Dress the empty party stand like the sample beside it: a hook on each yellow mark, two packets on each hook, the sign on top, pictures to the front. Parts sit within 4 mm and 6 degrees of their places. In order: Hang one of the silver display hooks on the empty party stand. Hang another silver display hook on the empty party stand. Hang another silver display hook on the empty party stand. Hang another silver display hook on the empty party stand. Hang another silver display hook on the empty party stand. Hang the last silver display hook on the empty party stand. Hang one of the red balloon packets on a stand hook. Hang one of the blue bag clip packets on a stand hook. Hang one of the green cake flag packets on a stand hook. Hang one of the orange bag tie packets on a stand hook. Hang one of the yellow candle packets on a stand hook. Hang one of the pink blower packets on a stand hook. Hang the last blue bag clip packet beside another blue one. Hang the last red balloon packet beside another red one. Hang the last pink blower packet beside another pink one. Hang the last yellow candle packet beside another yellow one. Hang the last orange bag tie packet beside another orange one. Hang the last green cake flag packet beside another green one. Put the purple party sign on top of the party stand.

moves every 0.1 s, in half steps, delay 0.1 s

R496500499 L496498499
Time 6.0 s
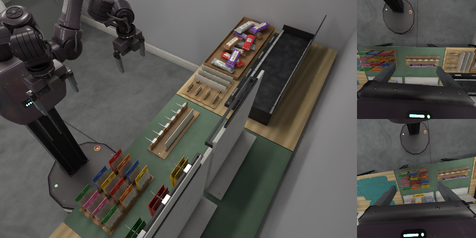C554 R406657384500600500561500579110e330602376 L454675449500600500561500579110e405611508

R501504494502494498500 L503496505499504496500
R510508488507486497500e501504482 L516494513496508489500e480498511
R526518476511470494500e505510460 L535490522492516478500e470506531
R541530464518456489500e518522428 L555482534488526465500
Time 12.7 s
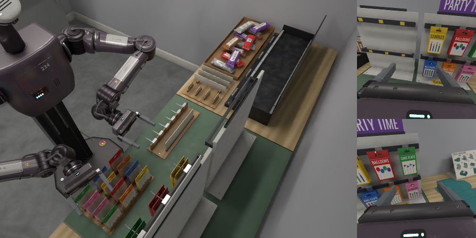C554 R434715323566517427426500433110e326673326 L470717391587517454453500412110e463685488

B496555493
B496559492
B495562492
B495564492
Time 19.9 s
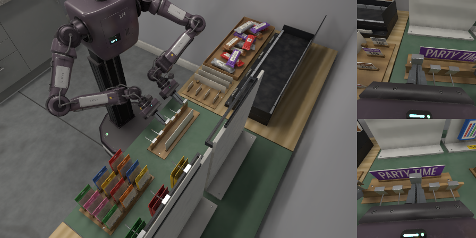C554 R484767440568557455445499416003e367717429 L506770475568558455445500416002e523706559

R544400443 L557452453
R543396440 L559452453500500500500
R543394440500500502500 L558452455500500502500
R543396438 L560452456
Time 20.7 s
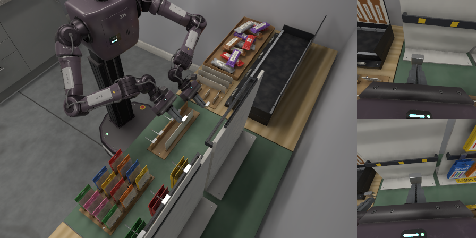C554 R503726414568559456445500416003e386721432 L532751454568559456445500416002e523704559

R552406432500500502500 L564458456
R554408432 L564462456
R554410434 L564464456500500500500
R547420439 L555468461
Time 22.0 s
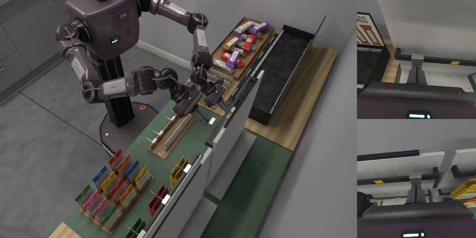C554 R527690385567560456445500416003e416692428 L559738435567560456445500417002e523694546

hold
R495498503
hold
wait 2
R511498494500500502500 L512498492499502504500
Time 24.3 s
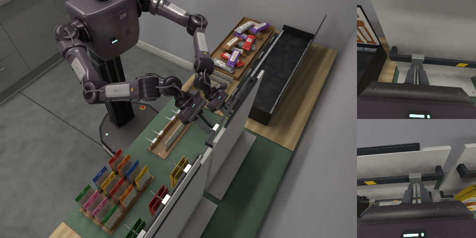C554 R531697382567559455445499416018e416694428 L563744432567559454445498417016e523695544

L496496501
R490490509 L489490506
R477480514 L479480515
R461472528 L465470526
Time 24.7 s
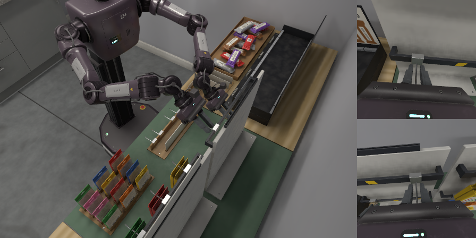C554 R530696383567559455445499416018e416694428 L563743432566559454444498417017e523695544

R442466543 L448464534
R425478556498500498500 L436466540
R414506566499500496500 L427476544
R414540566497500493500e441576510 L422492543
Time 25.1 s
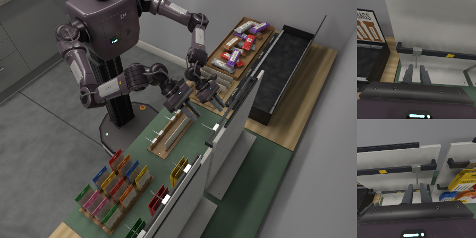C554 R516691393568557455445499416018e411699427 L550736440566559454444498417017e524696550

R423570558495500493500e416590516 L420508543
R437592550495500493500 L422524539502500498500
R449604546495500491500 L425538536
R456608543495500493500 L425546534
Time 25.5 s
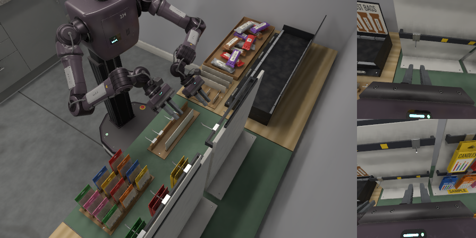C554 R501707405571551452445499417018e393717430 L533739449567559454444499417017e522705553

R456610541497500495500 L429550533500500498500
R456610541 L431552533
R456610541502500500500e422488507 L433552533
R454606543506500503500e443494511 L433552533
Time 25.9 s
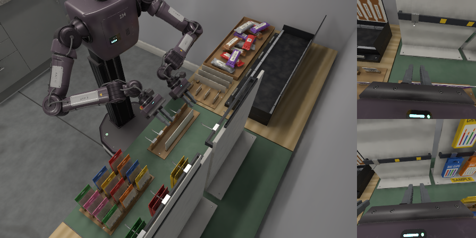C554 R491733414572549452445499417018e365718431 L517751456567558454444499417017e518712556

R451604548505500505500e456496511 L433552533
R447600550505500507500 L431552533500500498500
R444598553505500507500 L434552531
R445588549505500507500 L440548530
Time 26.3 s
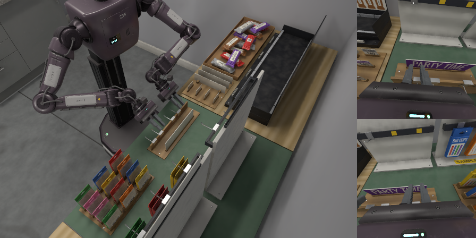C554 R479756425570554454445500416018e353717433 L502763463568557454444500417017e516716555

R452572543 L451540526
R466552533 L462532518
R480534521 L478524510
R492518513 L491514507
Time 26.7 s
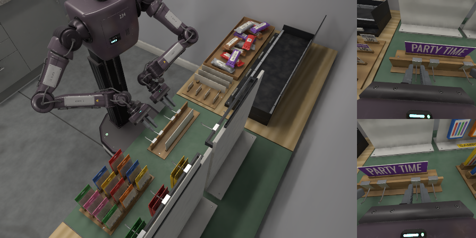C554 R470771433569557455446500416018e349718436 L492771468568557454444500417017e513719552

R497506506
hold
hold
hold
hold
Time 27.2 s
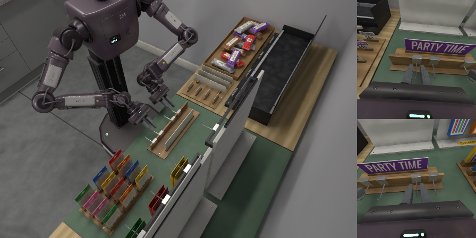C554 R469773434569557455445500416018e348719437 L492772468568558454444500417017e512719551

hold
R504498503
hold
R502498502
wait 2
R509512497 L507514495
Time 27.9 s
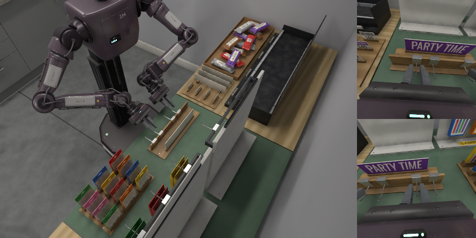C554 R470773434569557455445500416018e349719437 L492772468568558454444500417017e512719551

R518528491500500502500 L516528491500498500500
R518530489 L520530487
R516524491 L516526491
R509516495 L511516496
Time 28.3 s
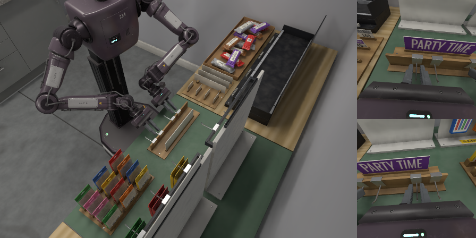C554 R473778432568558455445499416018e352721437 L495777466568558455445500417017e513715546

R504508501500500500482 L506508499500500500482
hold
hold
hold
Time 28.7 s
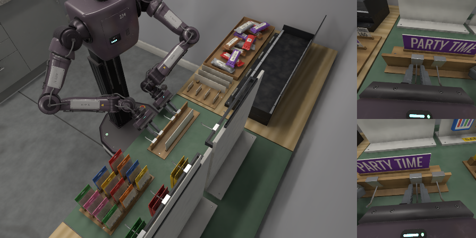C554 R474780431568558455445500416018e353723438 L497780465568557455445500417017e514713544

L500500502
hold
R500498502
R500492502 L499492504
R500482502 L499484504
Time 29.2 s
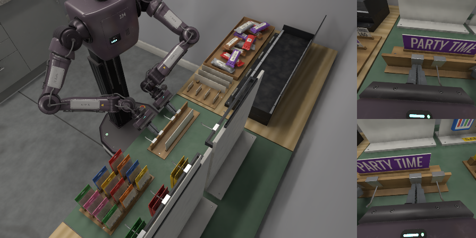C554 R474780431568558455445500416002e353723438 L497780465568557455445500417002e514713544

R500468502 L498468502
R504456503 L502454502
R521450496 L520436501
R544448489 L541420495
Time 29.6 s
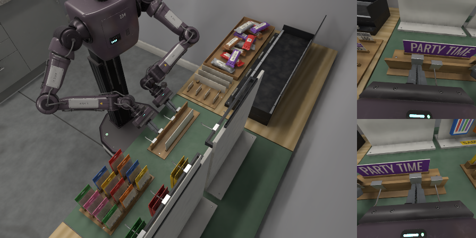C554 R474775431568558455445500416002e352721437 L496775465568558455445500417002e514716549

R570444480 L559410488
R576450481 L570402484
R576448481502500500500 L573398478500500500500
R574448482 L574398472500500500500
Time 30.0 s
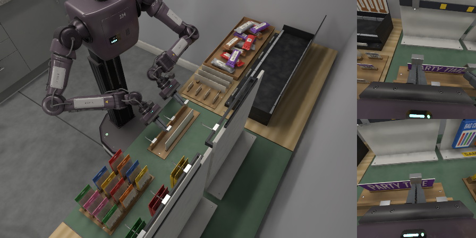C554 R488763427568558455445499416002e361723435 L509754462568558455445500417002e514720558

R576452483 L575398466
R578454481500500502500e586520517 L574402460500500500500
R581456479 L573404454
R581460479502500500500 L571404451
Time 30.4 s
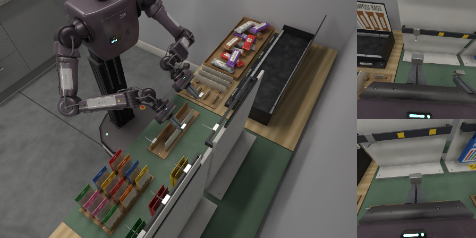C554 R505752422568559455445500416002e378728438 L526733454567559455444500417002e507726554

R581462479 L571402453500500502500
R583464480500500500500 L568400457
R583466478 L567400463e522436445
R579468477500500500500 L567400467e528424456
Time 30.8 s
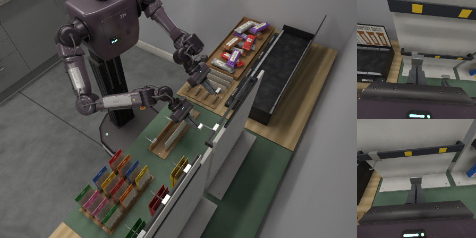C554 R522745418567560456445500416002e398726440 L540715444566561456444500417002e506718538

R569472477 L559412474e529424471
R554474481500500500500 L550426480e527426482
R535482486 L535450488
R520490491 L521470496
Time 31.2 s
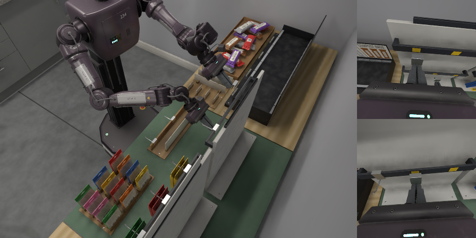C554 R540739412567560456445500416002e414719442 L556694436566561456444500417002e511703530

R507494495 L508486499
hold
L496498501
hold
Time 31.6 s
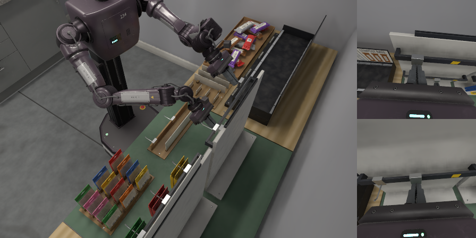C554 R543737411567560456445500416002e417716442 L559690435567560455444500417002e513699529

hold
hold
R496500499 L495498503
R494500499 L493498503
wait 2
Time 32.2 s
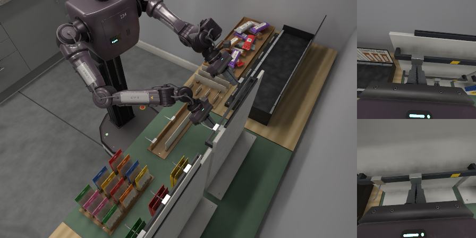C554 R543738410567560456445500416002e417717442 L559690435567560455444500417002e513699529

hold
R512496492498500502500 L510496491500500502500
R523496484497500504500 L523496482501500504500
R521496485 L522496488
R511500494 L511498496
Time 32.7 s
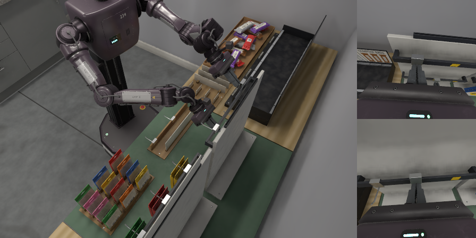C554 R546738408566561455445498417002e420714442 L562690433566561456444500417002e514695529

R500504500 L500504500
R500512500 L498514500
R500522500498500500500 L498522502498500498500
R500526500498500498500 L498524502
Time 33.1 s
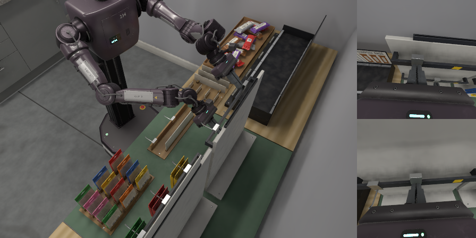C554 R547739407566561455445498416002e422713443 L563691432566561456445500417002e515695530

R498520500499500496500 L498520502498500498500
R496514499 L498514502498500498500
R498504502498500498500
R498500502
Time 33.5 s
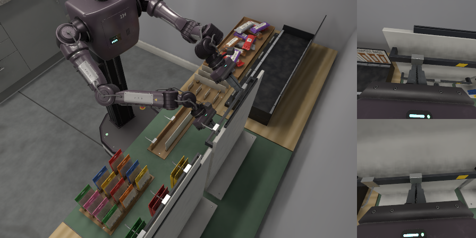C554 R547743407567559455445498416002e420714443 L563696432567560455445500417002e516697533

L498500502500500500500
hold
hold
R498500502500500500516 L498500502500500500515
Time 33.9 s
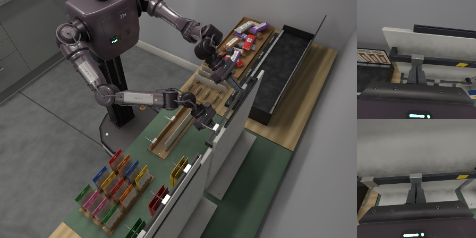C554 R547744407567558454445498416002e420715442 L563696432567559455445499417002e516697533

hold
hold
hold
hold
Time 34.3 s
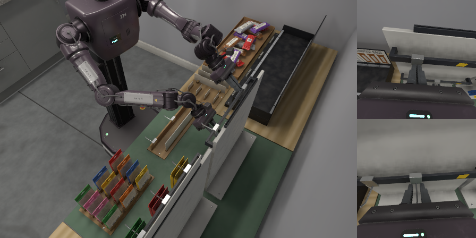C554 R547744407567558454445498416018e420715443 L563696432567559455445499417009e517697534

hold
R493494503 L493494505
R482484509 L482484511
R468474519e482516499 L466474521
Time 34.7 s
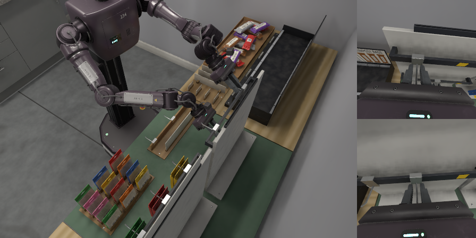C554 R547744408567558454445498416018e420715442 L563696432567559455445499417017e516697534

R452464530 L442466533
R435460537 L421466545e434564458
R420468539 L405490555500500498500e414596471
R410482537 L396524561500500498500e417600500
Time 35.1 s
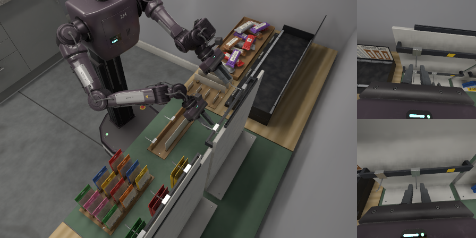C554 R537737414567558454445498416018e411720441 L552690439567558454444499417017e507707528

R409502531498500498500 L403552558499498496500e440588532
R410518525499500496500 L414576550497498493500e471572560
R412536517499500496500 L425596538497500495500e509552587
R415544510499500496500 L432604527499500496500e540526598
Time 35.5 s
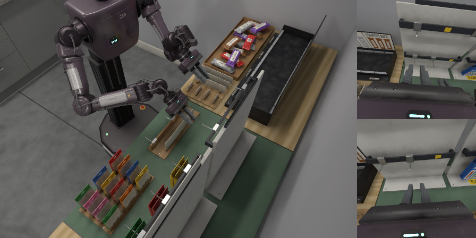C554 R515738421569556454445499416018e393728439 L529703452570555453445499417017e492728533

R416550506499500496500 L437612522e552502586
R416552504497500495500 L438616516500500500500e552484564
R416554502497500495500 L437616512e550472539
R416554502499500496500 L439616510502500502500e540470515
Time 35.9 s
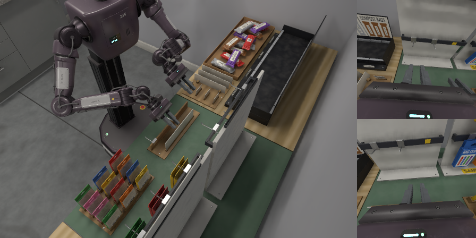C554 R498747422570553453445499416018e370724435 L517724456571553453445500417017e502729552

R418552502499500496500 L438614508503500505500
R418552502497500495500 L432610505503500505500
R418552502 L424604503503500505500
R420550503498500498500 L422598503503500505500
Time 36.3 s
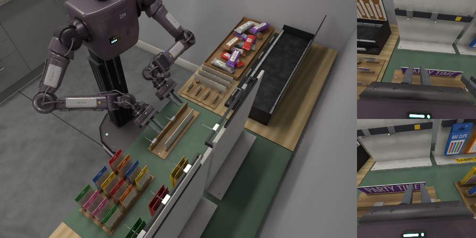C554 R480760422572550453445500416018e352717434 L503750457570555454445500416017e509723552

R431544502498500498500 L427582502501502504500
R445538503 L439562502
R465528502 L457544503502500502500
R481520503 L478526500
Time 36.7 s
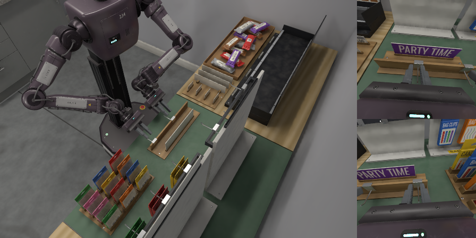C554 R463771422573549452445500416018e342712435 L486770457569557454445500417017e505723543

L492512501
R498502502 L498502502
hold
hold
hold
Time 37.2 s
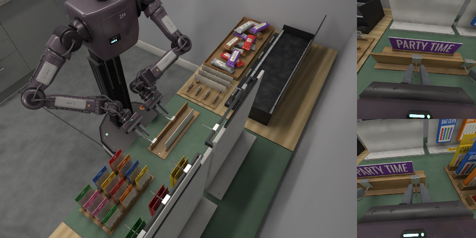C554 R462773422573549452445500416018e341711436 L484772456568557455445500417017e503723540

hold
R501498504 L501498504
R503498505 L503498505
hold
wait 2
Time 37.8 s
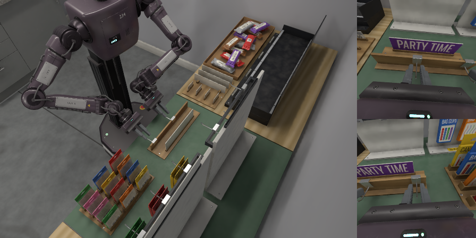C554 R462773422573549452445500416018e341712436 L484772457568557455445500417017e504723541

R509514497 L507514495
R517528493 L516528489
R522530492 L520530487
R517524493 L518526491
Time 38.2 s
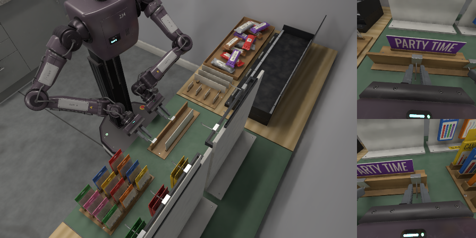C554 R464777421573549452445500416018e343714437 L487777455568557455445500417017e505720538

R511516496 L511518496
R504506501500500498481 L504508501500500500482
R502502502 L502502502
hold
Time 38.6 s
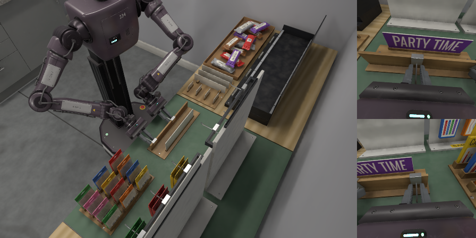C554 R467780419573548452445500416018e346717437 L489780453568557455445500417017e505717535

R500498502
hold
hold
hold
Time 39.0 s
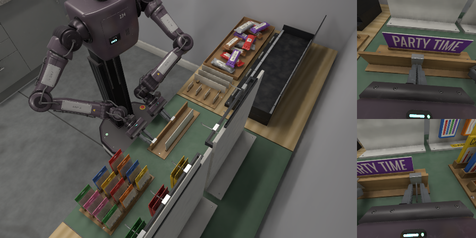C554 R467780419573548452445500416018e346717437 L489780453568557455445500417002e506717535

hold
hold
hold
hold
R500492502 L500492502
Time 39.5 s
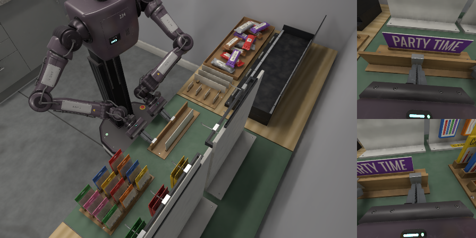C554 R467780419573548452445500416003e346717437 L489780453568558455445500417002e506717535

R500482502 L500482502
R499466504 L499468504
R504456501 L504454503
R519452493 L517438493
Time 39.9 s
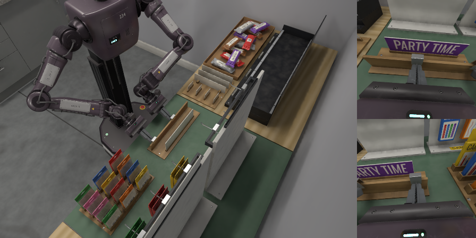C554 R467775419573549452445500416003e345716437 L489775453568558455445500417002e506718537

R538448480 L536422482498500500500
R561444466 L552410470
R563450464500500502500 L563402464
R565448464 L562398458500500500500
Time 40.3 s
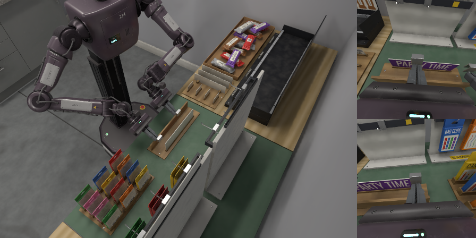C554 R476765414573548452445500416003e348714434 L498757448568558455445500417002e507720541

R565448464 L561398454500500500500
R565450463502500500500 L561402452500500500500
R567452463 L562402448500500502500
R569456463500500502500 L560404443
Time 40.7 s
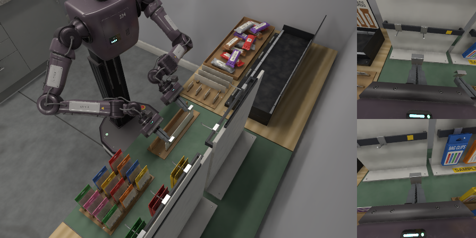C554 R491754405573549452445500417003e359717431 L512736437568559455445500417002e505720537

R571460464500500502500 L558404443
R573462464 L560400445500500500500
R575464464 L560400447
R575466464500500502500 L557400451
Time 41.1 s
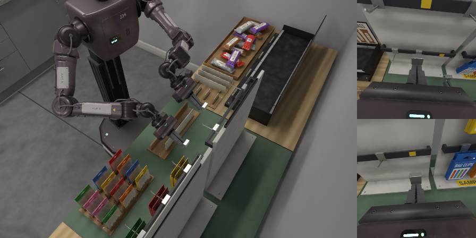C554 R508746396572550452445500417003e376718429 L526714423567560456445500417002e505707525

R571466464 L558400455498500500500
R560470468500500500500 L553412462
R547474476 L546430469
R531482483 L532452479498500500500
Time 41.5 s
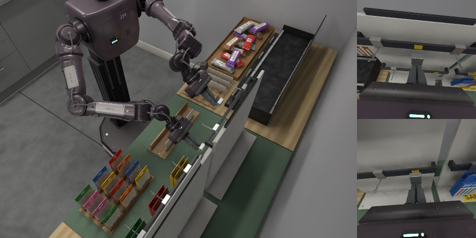C554 R523739388572551453445500416003e393715429 L538695413567560456445500417002e506687517

R518488491 L522472492
R509494497 L510488500
hold
L499498504
